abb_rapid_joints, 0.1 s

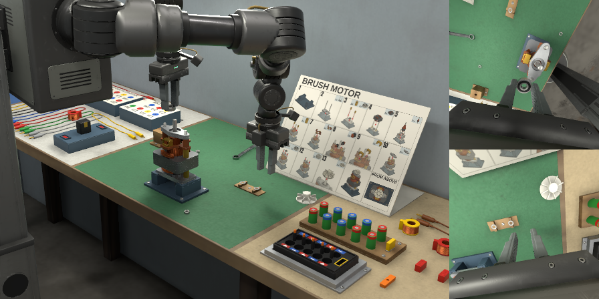R joints 87 26 -120 87 -59 -1 -37, 540 -239 973, 0 0 -100, 15 -99 0, 27. L joints 101 -3 -106 113 -71 4 -50, 392 -2 1118, 1 0 -100, -96 -28 -1, 30. Torso joints 928. Base. Camera -483 -1360 1678, 57 72 -40, 79 -61 1
T_ROB_R: MoveAbsJ [87.2,25.8,-120.1,87.0,-58.6,-0.9,-36.8], vmax, fine, tool0;
T_ROB_R: g_MoveTo 27.3;
T_ROB_L: MoveAbsJ [101.4,-2.5,-106.1,112.6,-70.7,3.9,-49.7], vmax, fine, tool0;
T_ROB_L: g_MoveTo 30.3;
Set_torso [927.7];
Set_base [0.0,0.0,0.0];

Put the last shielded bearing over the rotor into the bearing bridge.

T_ROB_R: MoveAbsJ [87.2,25.7,-120.1,86.9,-58.6,-0.9,-36.8], vmax, fine, tool0;
T_ROB_L: MoveAbsJ [101.4,-5.9,-104.9,111.8,-71.1,4.5,-46.9], vmax, fine, tool0;
T_ROB_L: g_MoveTo 26.5;
Set_base [-0.1,0.0,0.0];
